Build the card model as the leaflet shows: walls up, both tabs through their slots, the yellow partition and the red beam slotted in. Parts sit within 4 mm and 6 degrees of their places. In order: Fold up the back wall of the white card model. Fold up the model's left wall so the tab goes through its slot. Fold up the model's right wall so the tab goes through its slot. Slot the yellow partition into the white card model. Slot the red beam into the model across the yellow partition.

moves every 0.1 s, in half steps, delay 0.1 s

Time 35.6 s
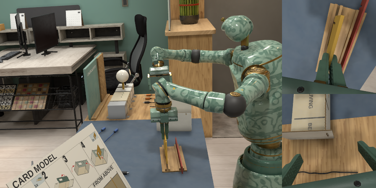C518 R516652742504585448400502495110e577619804 L511659595500600500600500502004e575615563

L505446528500488500500
L510460552500480500500
L516466582500470500500
L522466604500462500500
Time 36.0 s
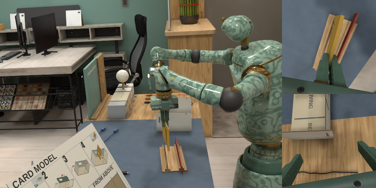C518 R516652742504585448400502495110e577619804 L513648606499600500599501517004e571609566

L524462618500456500500
L524462625502454499500
L525462629502452499500
L525466629502452499500
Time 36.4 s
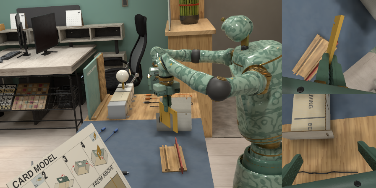C518 R516652742504585448400502495110e577619804 L518641630500600499590500544004e563602573

L525472629503452500500
L526480631503450500500
L526488631502450499500
L525496634500450500500
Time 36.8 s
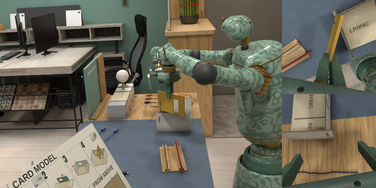C518 R516652742504585448400502495110e577619804 L523635658500600499567500574004e554590590

L525500634501450502500
L525502634504450502500
L525502629504452502500
L522502622503456500500
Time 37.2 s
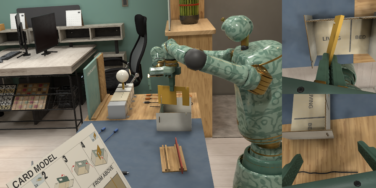C518 R516652742504585448400502495110e577619804 L528635686500600499536501593004e548581614

L518502595503466500500
L512502562503476500500
L505500531503488500500
hold
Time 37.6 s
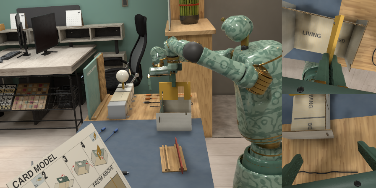C518 R516652742504585448400502495110e577619804 L531636704500600499513501599004e549577634

L501498502
hold
L500500500
L496508501
L494516502
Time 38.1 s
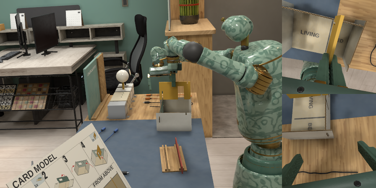C518 R516652742504585448400502495110e577619804 L531636705500600500513500599004e549577635

L494522502
L495530503
L498546501501498502500
L500556500
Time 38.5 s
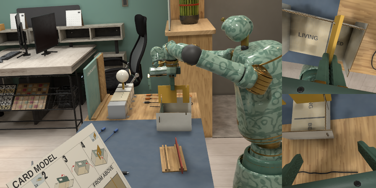C518 R516652742504585448400502495110e577619804 L529642706500600500513500599004e547580636

L502548499
L503532500
L502516499
hold
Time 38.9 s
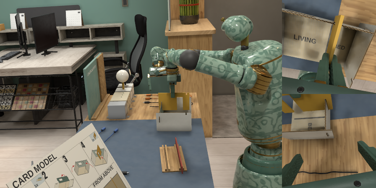C518 R516652742504585448400502495110e577619804 L530652706500600500512500599004e545586635

hold
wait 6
L500500497
L500502497
L502506499
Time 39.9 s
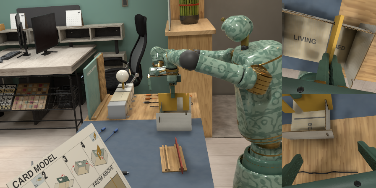C518 R516652742504585448400502495110e577619804 L529652705499600500512500599004e545586635

L500508500
L500510500
hold
hold
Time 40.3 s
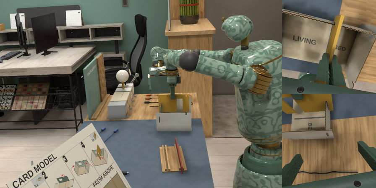C518 R516652742504585448400502495110e577619804 L529654705500600500512500599004e544587635

L503498500
hold
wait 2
L502516499
L502532499e492526499
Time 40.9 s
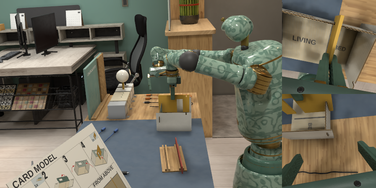C518 R516652742504585448400502495110e577619804 L529654705500600500512500599004e544587635

L500540500
L500538500
L502524499
hold
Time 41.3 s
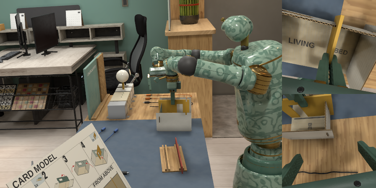C518 R516652742504585448400502495110e577619804 L529662705500600500512500599004e543593635

hold
hold
L500502500
L500506500
L500508500
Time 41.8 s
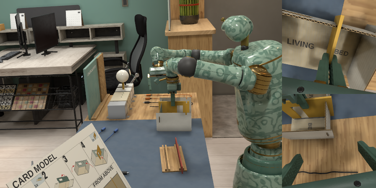C518 R516652742504585448400502495110e577619804 L529664705500600500512500599004e543594635

L502508499
hold
L502500499500500500512
L500500500
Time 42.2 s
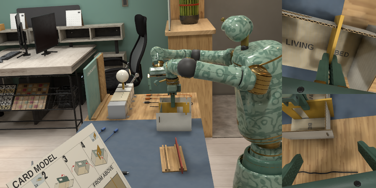C518 R516652742504585448400502495110e577619804 L529665705500600500512500599004e542595635

hold
hold
hold
hold
R504494492505486507500 L502476499500500500508
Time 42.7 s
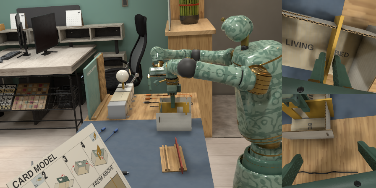C518 R516652742504585448400502495110e577619804 L529665705500600500512500599016e542595635

R506490484511470512500 L502454499500500500517
R508484473514450517500 L501444492500502500500
R509480467518434519500 L500448483500506500500
R510478461521424519500 L498466462500514500500
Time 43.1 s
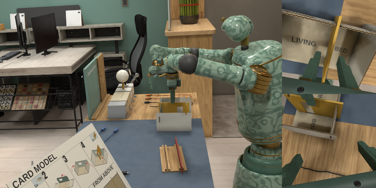C518 R517650738509590456406493467110e574615801 L529656704500600500514500599033e543590634

R510476461520420518500 L498488441500522500500
R510476461516420513500 L496502415500532500500
R511476463515420507500 L497508395500540500503
R511476463512420504500 L495512381500544500500
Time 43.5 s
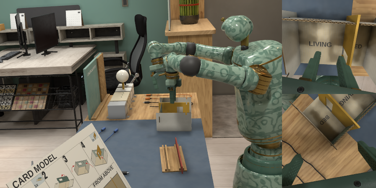C518 R519645730518596477442491419110e566604789 L528654689499600501533500594033e544589622

R509476464510426500500 L496512376500546500504
R508480473506442498500 L495512374499548498500
R506486484503462498500 L497514373497548500500
R503494493502482499500 L495514374498546501500
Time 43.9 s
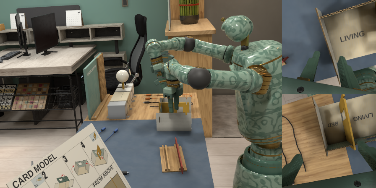C518 R521641723525597494488497401110e561593776 L527657662500600501563499577037e549596596

L495512374498546501500
L495512374497548500500
L495512374497548500503
L495514374498548501500
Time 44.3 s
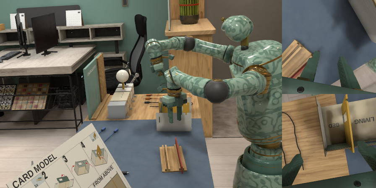C518 R521641723526597495493497400110e561592773 L526660635499600501586500550038e562604574

L495514374498546501500
L496512379498544501500
L496512386498542501500
L495514406498536501500
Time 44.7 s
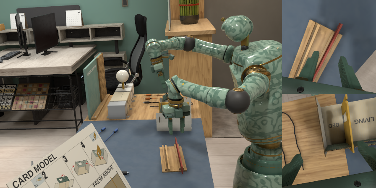C518 R521641722526597495493497400110e561592773 L525663608499600501598501518040e578610561

L496516432498526501500
L499524460497516500500
L501528480
L501520494500502500500
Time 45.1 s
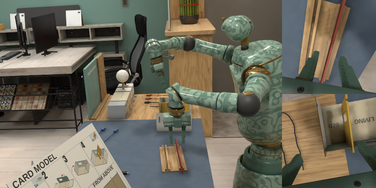C518 R521641722526597495493497400110e561592773 L524667595499600500600501501040e586613557

hold
R503498500
L500498500
L502502499500500500487
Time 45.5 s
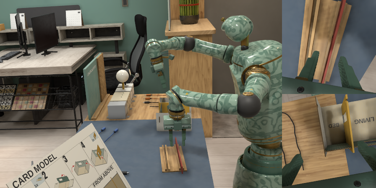C518 R521640723526597495493497400110e561592774 L524669594499600501600501501040e587613556

L504520499
L507540500500500500480
L506546501
L504540502
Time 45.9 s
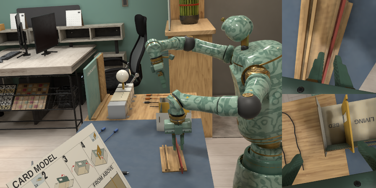C518 R521640723526597495493497400110e561592774 L525676594499600501600501500020e587615556

L503524500
L502508499500500500480
hold
hold
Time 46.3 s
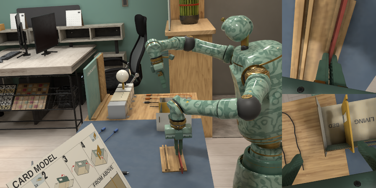C518 R521640723526597495493497400110e561592774 L525680594499600501600501501004e587616556

hold
L501496502
L501482502
L501464502
L501446502
L503436505
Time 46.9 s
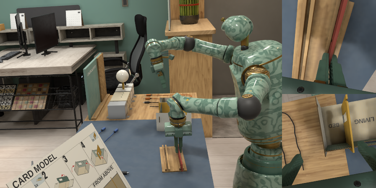C518 R521641723526597495493497400110e561592774 L525676595499600501600501500004e587615556

L508440521
L510448542498502501500
L513448567
L518448588499504498500e454472525
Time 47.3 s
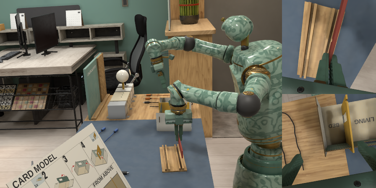C518 R521640722526597495493497400110e561592774 L526663599498600500600502500004e586612557

L523452603499504498500
L525458612498504501500
L527472618498506501500
L526486621
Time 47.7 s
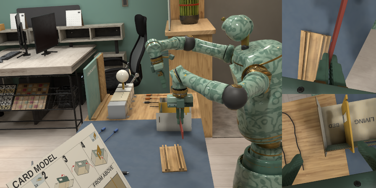C518 R521641723526597495493497400110e561592773 L531653621498600499600502497004e574606564

L527494623499504498500
L527498623500506500500
L527500625500506500500
L526500624500504500500
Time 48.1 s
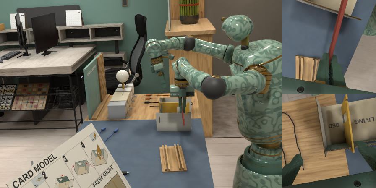C518 R521641723526597496493497400110e561592773 L536651647498600497600502494004e558600580

L526502624500504500500
L528504624500506500500
L525504619
L524504610503504500500
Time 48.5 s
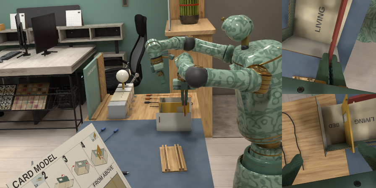C518 R521641723526597496493497400110e561592773 L542651674498600495599501490004e546595605

L518504585503504500500
L513502557
L505500528502502499500
hold
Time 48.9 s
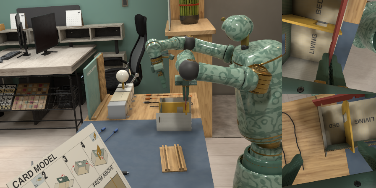C518 R521641723526597495493497400110e561592773 L546652693498600495599502488004e542594623

L501500502500500500500
hold
hold
L501502502502500499500
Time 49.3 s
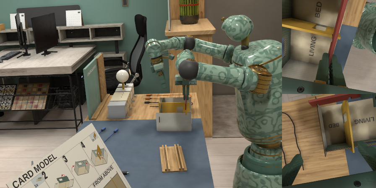C518 R521641723526597495493497400110e561592774 L546652694498600495599501487004e542594625

L502504503
L502506503500500497500
L502506503500500497500
hold
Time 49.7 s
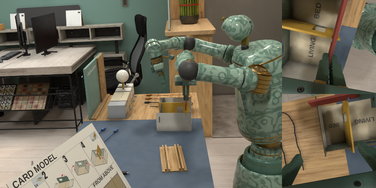C518 R521641723526597495493497400110e561592774 L546653695499600496599500487004e542595625

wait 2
L503500500
hold
L500506500
L500508500
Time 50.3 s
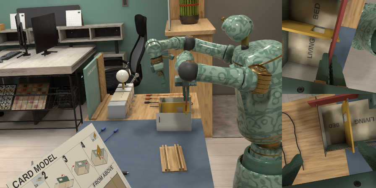C518 R521641723526597495493497400110e561592774 L546654695500600496599500487004e542596625

L502510499
L502510499
L502510499
L502510499
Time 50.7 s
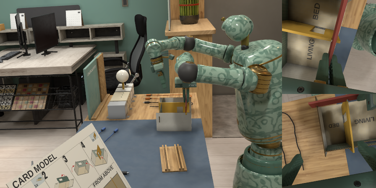C518 R521640723526597495493497400110e561592774 L546656695500600497599500487004e542597625

L500510500
L501510502
L503510500
L502508499
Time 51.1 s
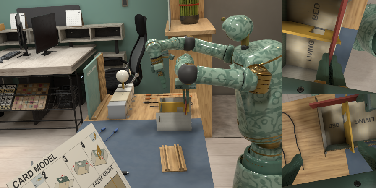C518 R521640723526597495493497400110e561592774 L546658695500600497599500487004e541599625

L502506499
L501504502
L501506502500500500500
L500506500503500500500
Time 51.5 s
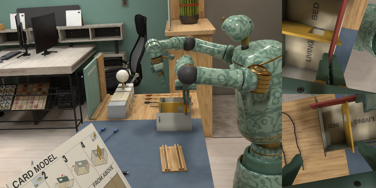C518 R521640723526597495493497400110e561592774 L546659695500600497599500487004e541600625

L502504499
L502504499504500499500
L502502499504500499500
hold
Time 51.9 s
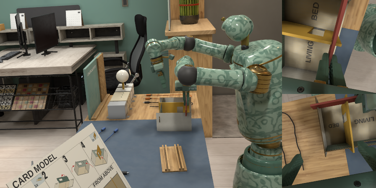C518 R521640723526597495493497400110e561592774 L546660695500600497599500487004e541601625

hold
hold
L500502500503500500500
L502506499504500499500
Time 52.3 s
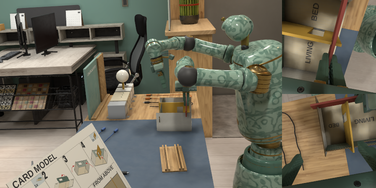C518 R521640723526597495493497400110e561592774 L546661695500600499599500487004e541601624

L502508499504500499500
L502508499
hold
hold
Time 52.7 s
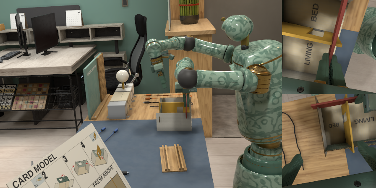C518 R521641723526597495493497400110e561592774 L546662695501600501599500487004e541603622

hold
R512488511 L500502500500500500520
R528478522 L500498500500500500524
R542466536 L500482500
R551458545500498500500 L503462500501500502508e502482499
